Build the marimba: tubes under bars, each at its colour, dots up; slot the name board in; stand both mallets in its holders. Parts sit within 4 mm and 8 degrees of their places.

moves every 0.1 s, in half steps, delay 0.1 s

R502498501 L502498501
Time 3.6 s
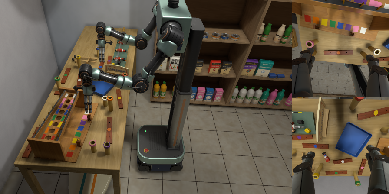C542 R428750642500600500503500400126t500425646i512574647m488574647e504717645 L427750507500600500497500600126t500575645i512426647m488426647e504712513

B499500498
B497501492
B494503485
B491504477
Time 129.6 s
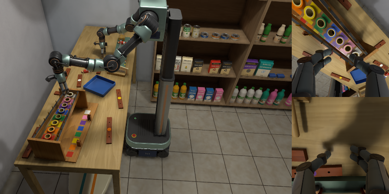C542 R411809741500600500499500600048t500467645i512532647m488532646e481718721 L383743524500600499444501583044t500531645i512470646m488469647e459699542

hold
R502480501
R502466501500498500500
R504466500500488500500
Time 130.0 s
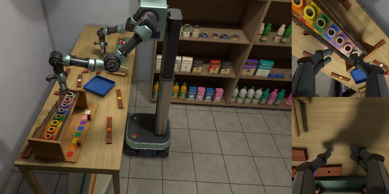C542 R411808741500600500499500600048t500467645i512532647m488532646e482718721 L383743524500600499444501583044t500531645i512470646m488469647e459699542

R506474501500476500500
R507484504498458499500
R504492505498442499500
R504494505500432500500
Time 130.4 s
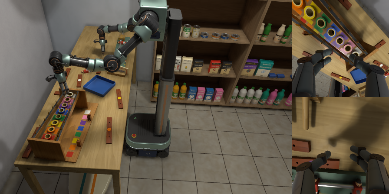C542 R412803741500600500480500598048t500467645i512532647m488532646e485719723 L383743524500600499444501583044t500531645i512470646m488469647e459699542

R505492503500428500500
R507490504500426500500
R507492504500426500500
R506494506499428502500
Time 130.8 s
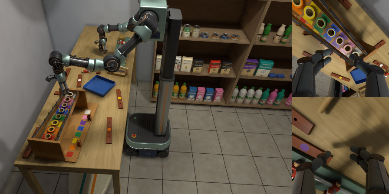C542 R412801742500600500433500574048t500467645i512532647m488532646e486719723 L383743524500600499444501583044t500531645i512470646m488469647e459699542

R506494506500426500500
R504494505500430500500
R504494502500434500500
R504496502500448500500
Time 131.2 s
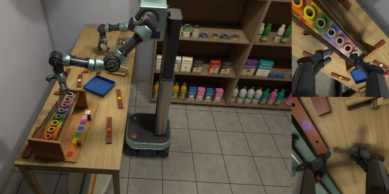C542 R413801743500600500404500529048t500467645i512532647m488532646e487719724 L383743524500600499444501583044t500531645i512470646m488469647e459699542

R503500504500462500500
R501512503500476500500
R502520501
R503514499
